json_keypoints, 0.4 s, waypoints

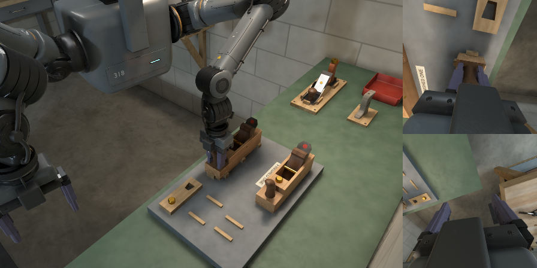R 502 -433 321, 0 0 -100, 0 -100 0, 94. L 413 58 82, 0 0 -100, -99 -17 0, 30. Base. Camera 958 -414 803, -61 46 -64, 62 78 -3
{"right": {"points": [502.4, -433.3, 441.4, 502.4, -376.3, 321.4, 502.4, -490.3, 321.4]}, "left": {"points": [413.0, 58.3, 202.1, 388.2, 54.3, 82.1, 437.3, 62.7, 82.0]}, "base": [0.0, 0.0, 0.000]}

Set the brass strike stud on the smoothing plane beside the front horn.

{"right": {"points": [502.4, -433.3, 441.5, 502.4, -376.3, 321.4, 502.4, -490.3, 321.5]}, "left": {"points": [413.0, 58.3, 202.5, 381.3, 53.1, 82.6, 444.2, 63.8, 82.5]}, "base": [0.3, -0.1, 0.000]}
